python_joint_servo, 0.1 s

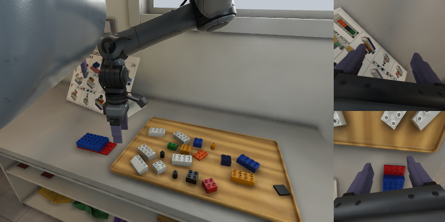R joints 77 25 -109 103 -69 -17 85, 388 -101 73, 0 0 -100, -99 15 0, 69. L joints 43 -10 -3 66 -16 -110 24, 631 113 209, 0 0 -100, 0 100 0, 94. Torso joints 683. Base. Camera -158 -197 451, 87 -10 -47, -11 -99 2
right.servo_j([1.342, 0.440, -1.898, 1.799, -1.196, -0.299, 1.491])
right.gripper.move(0.069)
left.servo_j([0.753, -0.183, -0.055, 1.150, -0.272, -1.928, 0.421])
left.gripper.move(0.094)
torso.move(0.683)
base.move(0.000, 0.000, 0.000)

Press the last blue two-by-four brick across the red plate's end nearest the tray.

right.servo_j([1.353, 0.588, -1.927, 1.906, -1.171, -0.319, 1.353])
left.servo_j([0.754, -0.182, -0.056, 1.150, -0.272, -1.928, 0.422])
